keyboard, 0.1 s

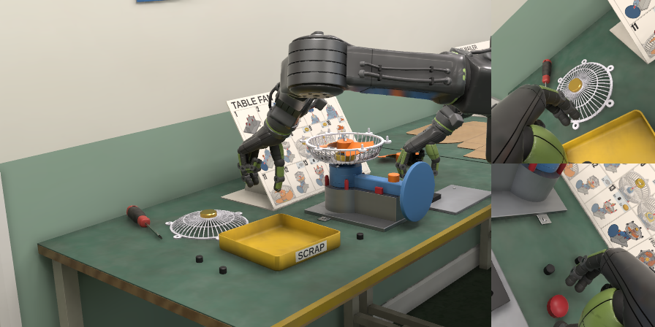R 426 517 1766, 0 100 0, -98 0 22, 45, tips 15 17 124, 24 76 125, 6 77 126, -10 40 66, -22 39 59. L 21 421 1457, 0 100 1, 73 0 -68, 54, tips 15 -12 124, 24 -81 125, 6 -81 125, -10 -41 66, -21 -39 59. Base. Camera 557, -1 25 97, 100 5 0

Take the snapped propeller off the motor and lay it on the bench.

R> thumb 0 -2 1 index 0 3 1 middle 0 -2 -1
